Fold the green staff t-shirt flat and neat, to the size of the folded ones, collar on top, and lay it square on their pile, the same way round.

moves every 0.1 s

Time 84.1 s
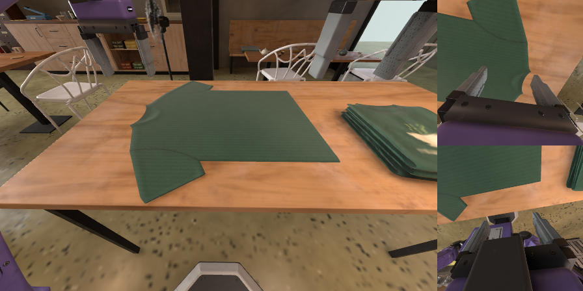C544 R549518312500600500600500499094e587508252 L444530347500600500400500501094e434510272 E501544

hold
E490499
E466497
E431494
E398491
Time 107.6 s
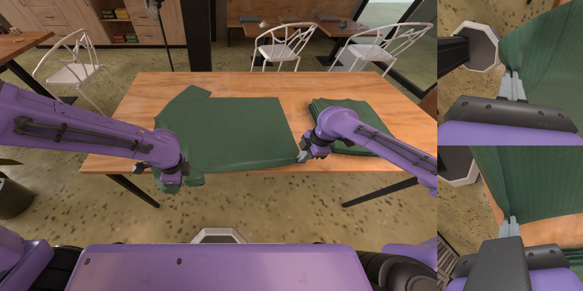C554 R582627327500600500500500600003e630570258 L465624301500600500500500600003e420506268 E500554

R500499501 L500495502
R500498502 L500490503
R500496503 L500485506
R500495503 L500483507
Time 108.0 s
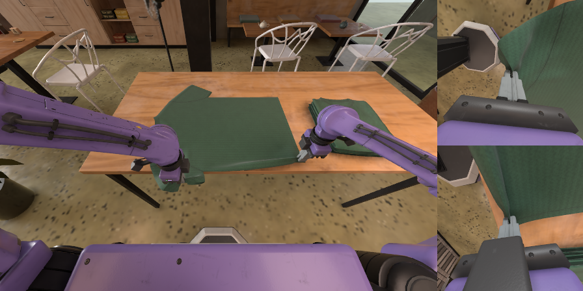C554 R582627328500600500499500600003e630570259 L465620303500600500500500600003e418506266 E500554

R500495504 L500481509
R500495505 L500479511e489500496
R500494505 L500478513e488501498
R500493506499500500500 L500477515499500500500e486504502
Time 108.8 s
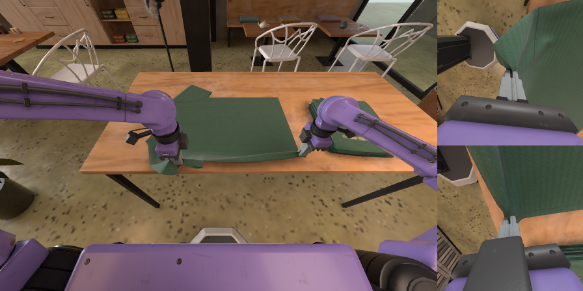C554 R582623332500600497500503600003e629569263 L465605314500600497500503600003e410509266 E500554

R500494508496500500500 L500480526496500500500
R500495508496500500500 L500482527495500500500
R499495509495500500500 L500484529496501500500
R500496509495500500500e493501516 L500486530495500500500
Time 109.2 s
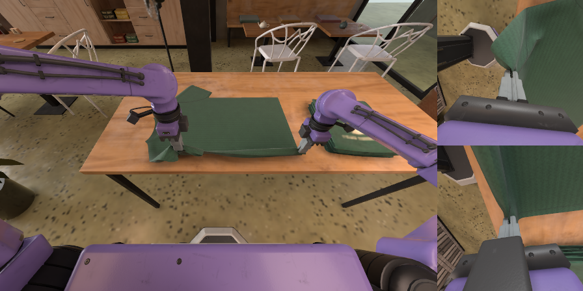C554 R582621334500600491500509600003e627568267 L465599324500600491500509600003e411511271 E500554

R500497510495500500500 L500490529495500500500
R500498509495500500500 L500493528495500500500
R500498509495500500500 L499495527496500500500
R500499508495500500500 L499497526496500500500
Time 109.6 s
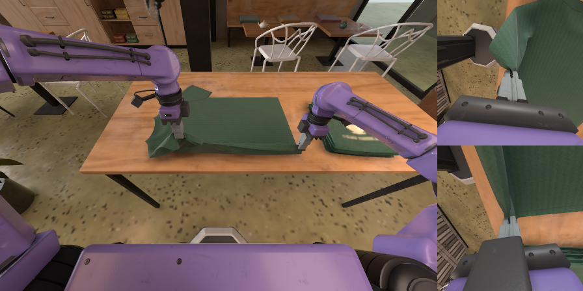C554 R582620338500599485500515599003e624568273 L465596333500599485500515599003e415513278 E500554

R500499507496500500500 L499498523496500500500
R500500507496500500500 L500499521496500500500
R500499506496500500500 L500499518497500500500
R500500505 L500499515497500500500
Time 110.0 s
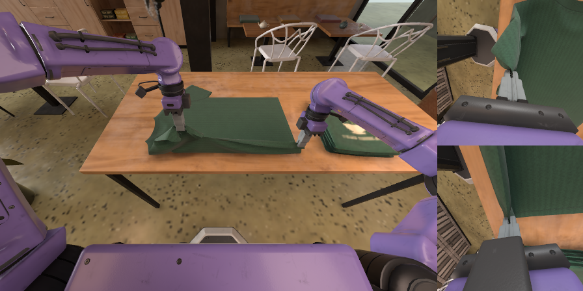C554 R582620340500598480500520598003e622567277 L465596341500598480500520598003e419517284 E500554

R500499503 L500499510
R500500501499500499500
L500500501
hold
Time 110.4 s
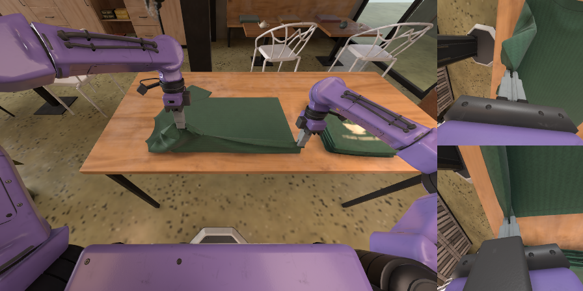C554 R582620341500598479500521598003e621567278 L465596343500598479500521598003e420518286 E500554

hold
hold
hold
hold
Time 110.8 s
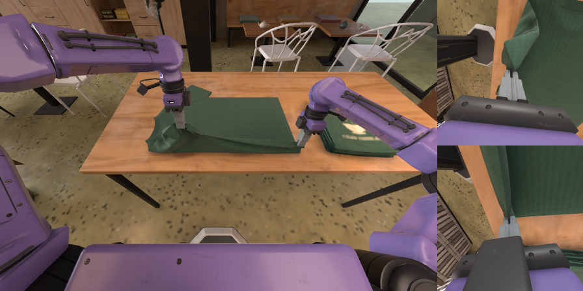C554 R582620341501598479500521598003e621567278 L465596343500598479500521598003e420518286 E500554

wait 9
R500500499 L500499499 B501500500
R500500497 L500499497 B503500500
R500500495 L500500495 B505500500
R500500493 L500500493 B507500500
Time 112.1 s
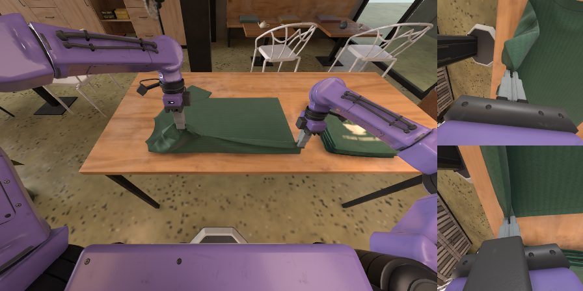C554 R582620340501598479500521598003e621567278 L465596342500598479500521598003e420518286 E500554

R500500491 L499500491 B508500500
R500500489 L500500489 B510500500
R500500487 L500500488 B511500500
R500500486 L500500486 B513500500
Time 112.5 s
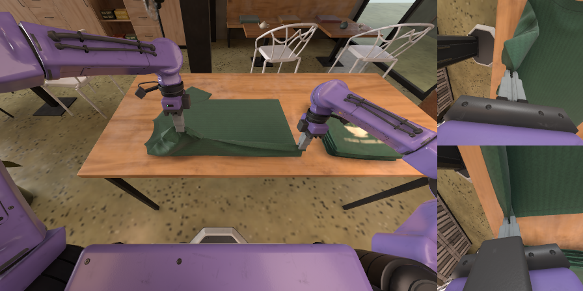C554 R582620336501598479500521598003e623567275 L465596338500598480500520598003e419516284 E500554

R500500485 L500500485 B514500500
R500499484 L500500483 B515500500
R499499483 L500500483 B516500500
R500499482 L500499482 B517500500
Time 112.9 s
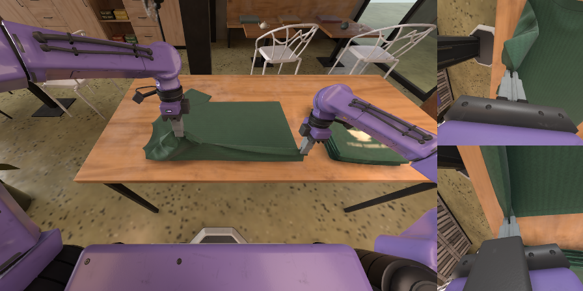C554 R582620331501598479500521598003e625567270 L465596333500598480500520598003e417514280 E500554

R500500481 L500499481 B517500500
R500501481 L500500481 B518500500
R500500480 L500500480e491496490 B518500500
R500500480 L500500480e491497490 B518500499
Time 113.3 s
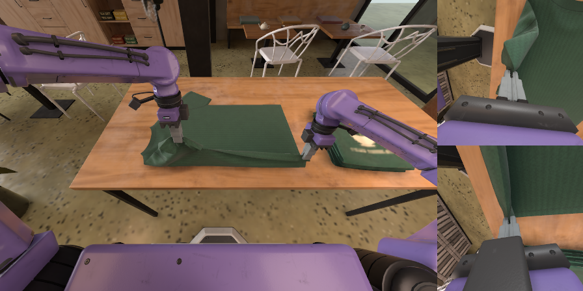C554 R582620324501598480500520598003e628567265 L465596326500598480500520598003e415512276 E500554

R500500481 L500500481e492497490 B517500499
R499500480 L500500480e494496489 B517500500
R500500481 L499500481e494496490 B517500500
R500500482 L499500482e494496490 B516500500
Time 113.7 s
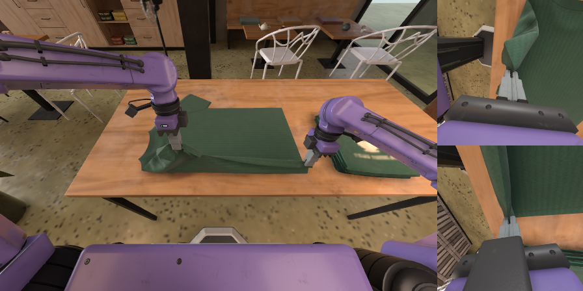C554 R582620317500598479500521598003e629568260 L465596319500598480500520598003e412511273 E500554

R500500483 L499500484e495497491 B515500500
R500500484 L500499485e496497491 B514500500
R500499485 L500499485e496498492 B513500500
R500499487 L500499486 B512500500
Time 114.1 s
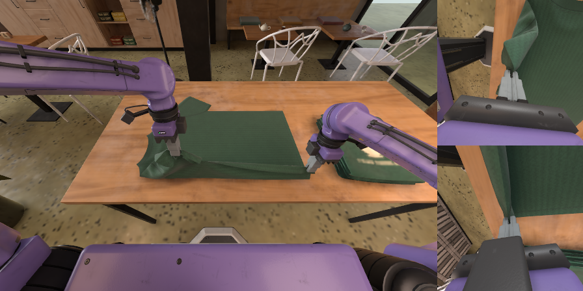C554 R582620312500598479500521598003e631569255 L465596314500598479499521598003e410510269 E500554

R500500489 L500500488 B510500500
R500500490 L500500490 B509500500
R500500492 L500500492 B507500500
R500500494 L500500494 B505500500
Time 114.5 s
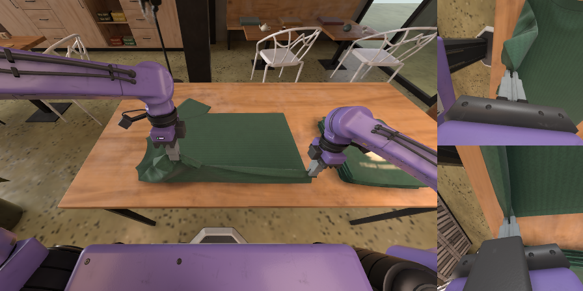C554 R582620308501598479500521598003e631569252 L465596310500598479500521598003e409510267 E500554

R500500496 L500500496 B503500500
hold
hold
L500500499
hold
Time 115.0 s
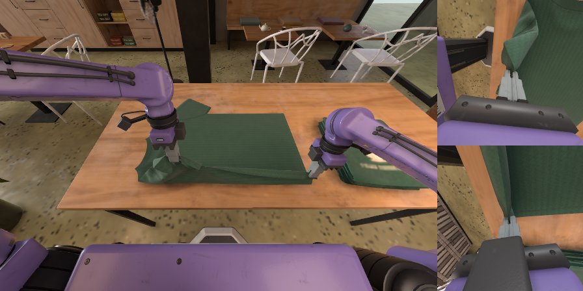C554 R582620307501598479500521598003e631569251 L465596309500598479500521598003e409509266 E500554

hold
hold
R500500501498500500500 L500500504499500500500
R500500502497500500500 L500501508497500500500
R500500503496500500500 L500502512496500500500
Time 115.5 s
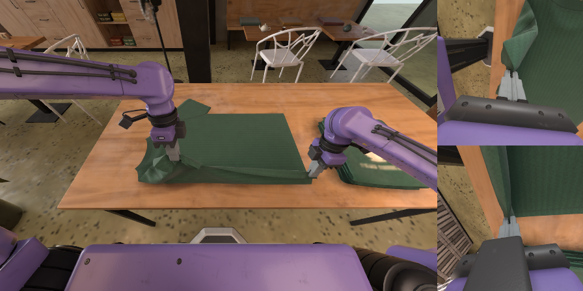C554 R582620308500597477500523597003e631569252 L465596311500597477499523597003e409510268 E500554

R500500504495500500500 L499503514495500500500
R500500504495500500500 L499504516495500500500
R500500504494500500500 L499504518494500500500
R500500505493500500500 L500506519493500500500
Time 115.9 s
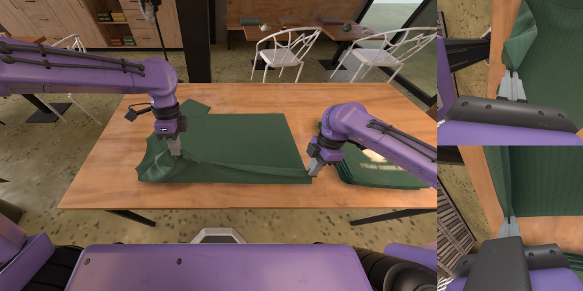C554 R582620309500596471500529596003e631569256 L465597316500596471499529596003e412512274 E500554

R500500506492500500500 L500507521493500500500
R500501507492500500500 L500509522492500500500
R500502507492500500500 L500511523492500500500
R500504508491500500500 L500513523491500500500
